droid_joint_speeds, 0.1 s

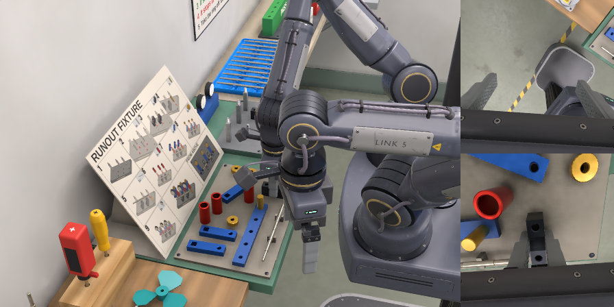R joints -15 49 17 118 -55 38 81, 347 -23 829, 0 1 -100, -4 -100 -1, 20. L joints -23 -31 -33 110 -36 93 16, 209 415 1110, 0 0 -100, 42 -91 0, 110. Torso joints 516. Base. Camera 102 1078 1775, 25 -76 -59, -96 -28 -4

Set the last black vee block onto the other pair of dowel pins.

[0.06, -0.18, 0.12, 0.01, 0.17, 0.15, -0.16, 1.00, 0.00, 0.00, 0.00, 0.00, 0.00, 0.00, 0.00, 0.00, 0.001, 0.000, 0.000, 0.00]
